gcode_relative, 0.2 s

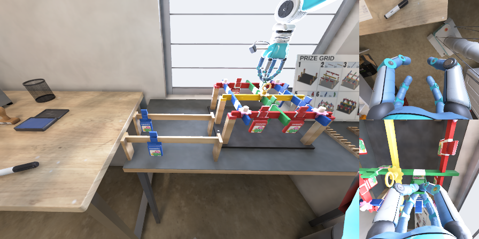R 406 -621 951, -2 0 -100, 23 -97 -1, 7, tips 0 -10 122, 9 0 123, 0 10 123, -9 0 123. L 366 283 1082, 0 0 -100, 6 -100 0, 48, tips 0 31 123, 31 0 123, 0 -31 123, -31 0 123. Base. Head -32 38. Camera 149 -46 1141, 67 -42 -62, -53 -85 0

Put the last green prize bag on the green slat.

T1 G91 G1 X1.8 Y4.4 Z-1.3 A0.0 B0.0 C0.0 S0.0
T2 G91 G1 X0.0 Y0.0 Z0.0 A0.0 B0.0 C0.0 S48.2
